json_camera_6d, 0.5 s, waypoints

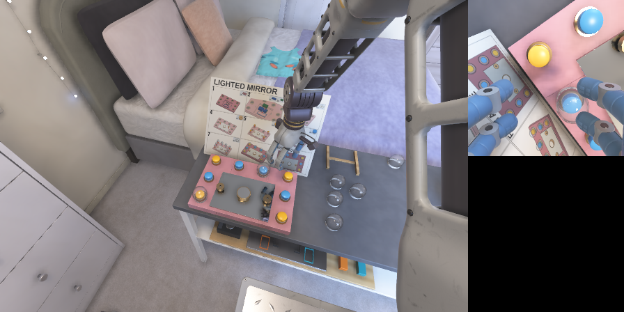R 165 5 712, 0 64 77, -75 51 -43, 58, tips 19 -37 147, 18 37 147, -18 37 147, -18 -37 147. Base. Camera 672, 0 -64 -76
{"arm": {"position": [0.165, 0.005, 0.712], "rotation": [0.664, 0.577, -0.476, -0.748, 0.508, -0.427], "gripper": 0.058, "thumb": [0.019, -0.037, 0.147], "index": [0.018, 0.037, 0.147], "middle": [-0.018, 0.037, 0.147], "ring": [-0.018, -0.037, 0.147]}, "base": [0.000, 0.000, 0.000]}

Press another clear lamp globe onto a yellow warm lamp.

{"arm": {"position": [0.312, 0.020, 0.705], "rotation": [0.575, 0.624, -0.529, -0.818, 0.441, -0.369], "gripper": 0.058, "thumb": [0.019, -0.037, 0.147], "index": [0.018, 0.037, 0.147], "middle": [-0.018, 0.038, 0.147], "ring": [-0.018, -0.037, 0.147]}, "base": [0.000, 0.000, 0.000]}
